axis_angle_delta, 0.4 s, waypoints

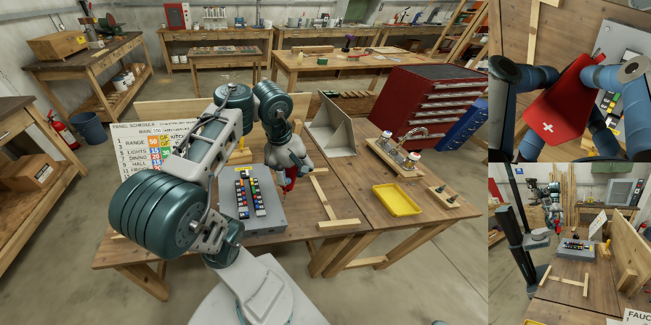R 232 -240 346, -7 -37 -93, 87 43 -24, 37, tips 0 -27 156, 28 0 157, 0 28 158, -28 0 157. Base. Head -38 43. Camera 6 112 752, 58 -45 -68, -61 -79 0

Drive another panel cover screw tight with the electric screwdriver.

position: -1.9 -0.1 -6.3; rotation: 0.09 0.07 -0.99 8.4; gripper: 2.2; thumb: 0.0 3.3 -2.0; index: -4.7 0.2 -3.5; middle: 0.0 -4.9 -3.7; ring: 4.7 0.2 -3.5
base: 0.0 0.0 0.0
